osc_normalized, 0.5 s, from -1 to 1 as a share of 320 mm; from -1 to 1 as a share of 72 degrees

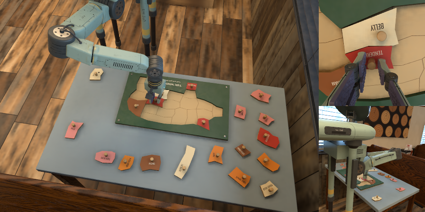R 542 269 40, 0 0 -100, 23 97 0, 21. Base. Camera 1187 388 1069, -51 -8 -86, -16 99 0

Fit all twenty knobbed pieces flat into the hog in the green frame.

[0.093, -0.173, 0.093, 0.001, -0.002, -0.032, 0.53, 0.000, 0.000, 0.000]
